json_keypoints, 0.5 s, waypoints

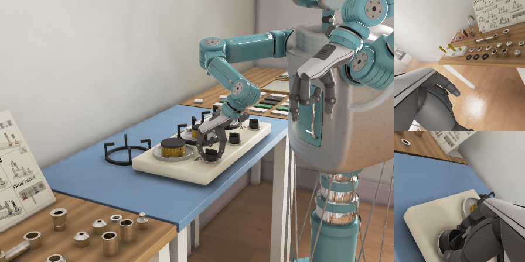R 461 4 72, -1 0 -100, 92 -40 -1, 20, tips 15 22 124, 15 71 126, 6 43 72. L 389 489 343, 0 0 -100, -97 -24 0, 48, tips 15 -3 124, 15 -90 126, 6 -43 74. Base. Camera 858 1334 628, -24 -91 -33, -97 26 -2
{"right": {"points": [461.3, 3.4, 191.8, 442.1, 11.7, 72.0, 479.0, -4.2, 71.7], "thumb": [15.2, 22.0, 124.5], "index": [14.9, 70.8, 125.6], "middle": [6.4, 43.5, 72.2]}, "left": {"points": [389.6, 488.5, 462.7, 356.2, 480.4, 342.8, 422.4, 496.9, 342.6], "thumb": [15.1, -3.3, 124.5], "index": [15.0, -89.8, 125.8], "middle": [6.2, -43.3, 74.0]}, "base": [0.0, 0.0, 0.000]}

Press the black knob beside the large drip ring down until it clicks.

{"right": {"points": [461.5, 3.3, 196.6, 449.3, 8.5, 76.7, 472.2, -1.4, 76.6], "thumb": [15.2, 24.9, 123.6], "index": [15.0, 66.7, 124.5], "middle": [6.4, 43.5, 70.3]}, "left": {"points": [389.5, 488.5, 462.7, 355.8, 480.4, 342.8, 422.6, 497.0, 342.6], "thumb": [15.1, -3.1, 124.4], "index": [15.0, -90.0, 125.8], "middle": [6.2, -43.6, 73.6]}, "base": [-0.1, -0.1, 0.000]}
